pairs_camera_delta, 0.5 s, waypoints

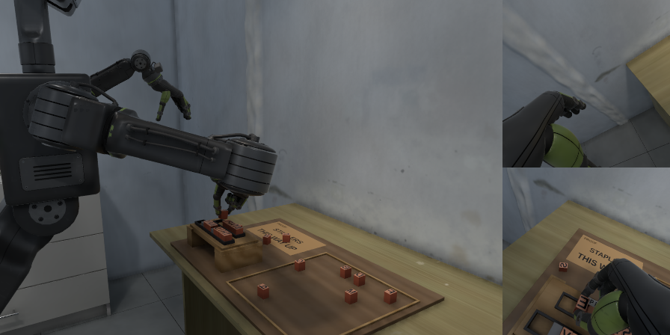R -76 121 1105, -28 87 40, 81 -1 58, 8, tips 15 31 124, 16 63 125, 7 45 62, -10 43 56, -22 42 51. L -281 -182 1423, 1 98 20, -81 13 -58, 96, tips 15 12 123, 21 -106 124, 4 -106 125, -13 -107 122, -28 -104 102. Base. Camera 462, -1 -98 -20

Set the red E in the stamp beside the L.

R: position x=+2 y=+18 z=+2 rotation rx=-0.5 ry=+2.0 rz=+0.3 grip=-8 thumb thumb_x=+1 thumb_y=+9 thumb_z=-3 index index_x=+1 index_y=-9 index_z=-3 middle middle_x=+0 middle_y=+0 middle_z=+0 ring ring_x=+0 ring_y=+0 ring_z=+0 little little_x=+1 little_y=-1 little_z=+0 | L: position x=+0 y=+0 z=+0 rotation rx=+0.0 ry=+0.0 rz=+0.1 | base forward=+0 left=+0 turn_left=+0.0
